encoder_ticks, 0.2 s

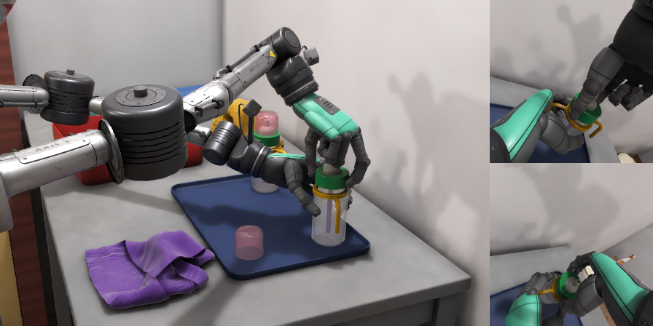R joints 111 -6 -85 36 52 -98 89, 712 -35 126, 0 0 -100, 62 -78 0, 51, tips 15 12 124, 24 77 125, 6 79 126, -10 41 57, -22 41 51. L joints 91 33 -87 81 45 -16 109, 711 -34 70, 16 -89 -44, -98 -18 0, 50, tips 15 -13 124, 21 -76 125, 4 -78 125, -12 -76 121, -27 -74 110. Torso joints 132. Base. Camera 217 -855 530, 35 86 -38, 93 -38 1
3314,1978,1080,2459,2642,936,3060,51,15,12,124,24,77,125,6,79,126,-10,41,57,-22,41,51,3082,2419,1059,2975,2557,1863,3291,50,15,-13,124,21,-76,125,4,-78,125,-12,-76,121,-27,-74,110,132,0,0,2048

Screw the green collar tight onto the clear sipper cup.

3311,2038,1080,2556,2654,962,3028,58,15,8,124,24,83,125,6,84,126,-10,41,59,-21,41,52,3083,2416,1058,2972,2559,1863,3291,35,16,-43,118,20,-61,123,4,-68,123,-12,-72,121,-27,-74,109,132,0,0,2048
